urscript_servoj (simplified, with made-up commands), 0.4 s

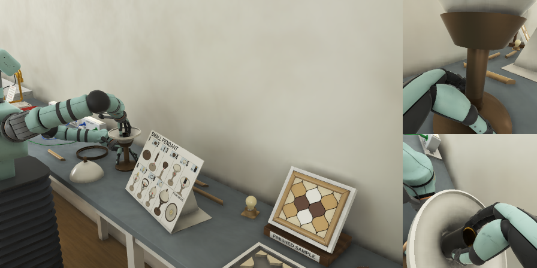R joints 105 69 -105 106 -109 41 -154, 536 -177 176, 1 0 -100, 86 51 0, 41, tips 13 12 104, 17 66 106, 3 66 106. L joints 60 1 -43 45 100 -41 10, 537 -179 27, -33 -70 -64, -86 49 -9, 81, tips 15 9 102, 18 -89 104, 3 -90 105. Torso joints 281. Base. Camera -429 -1727 845, 65 67 -35, 72 -70 0
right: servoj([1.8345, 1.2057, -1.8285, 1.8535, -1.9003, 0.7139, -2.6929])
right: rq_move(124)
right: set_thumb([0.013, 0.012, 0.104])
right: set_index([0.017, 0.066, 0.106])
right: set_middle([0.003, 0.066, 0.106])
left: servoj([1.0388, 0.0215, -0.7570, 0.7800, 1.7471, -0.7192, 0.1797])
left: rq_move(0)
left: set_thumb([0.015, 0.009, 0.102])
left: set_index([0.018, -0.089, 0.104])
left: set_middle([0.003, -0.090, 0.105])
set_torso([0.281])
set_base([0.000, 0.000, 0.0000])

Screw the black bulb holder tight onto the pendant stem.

right: servoj([1.8300, 1.2027, -1.8267, 1.8422, -1.8860, 0.7135, -2.6999])
right: rq_move(144)
right: set_thumb([0.013, 0.017, 0.104])
right: set_index([0.017, 0.060, 0.106])
right: set_middle([0.003, 0.060, 0.106])
left: servoj([1.0402, 0.0133, -0.7572, 0.7585, 1.7503, -0.7239, 0.1729])
left: rq_move(31)
left: set_thumb([0.010, 0.006, 0.103])
left: set_index([0.018, -0.089, 0.105])
left: set_middle([-0.001, -0.082, 0.106])
